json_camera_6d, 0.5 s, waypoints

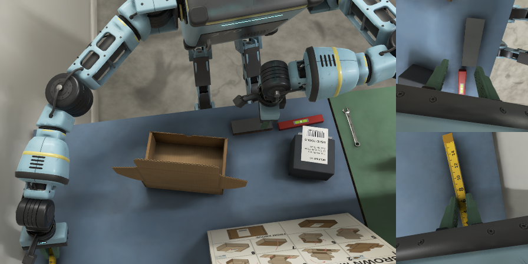R -416 346 1033, -9 72 69, -98 5 -18, 15. L 192 -46 1071, 3 39 92, 0 -92 39, 49. Base. Camera 1098, -3 -39 -92
{"right": {"position": [-0.416, 0.346, 1.033], "rotation": [0.165, 0.696, -0.699, -0.982, 0.051, -0.181], "gripper": 0.015}, "left": {"position": [0.192, -0.046, 1.071], "rotation": [-1.000, 0.015, 0.024, -0.004, -0.919, 0.394], "gripper": 0.049}, "base": [0.000, 0.000, 0.000]}

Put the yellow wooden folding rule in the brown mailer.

{"right": {"position": [-0.408, 0.294, 0.977], "rotation": [0.172, 0.696, -0.697, -0.981, 0.058, -0.185], "gripper": 0.009}, "left": {"position": [0.193, -0.046, 1.071], "rotation": [-1.000, 0.021, 0.022, -0.010, -0.919, 0.394], "gripper": 0.049}, "base": [0.000, 0.000, 0.001]}
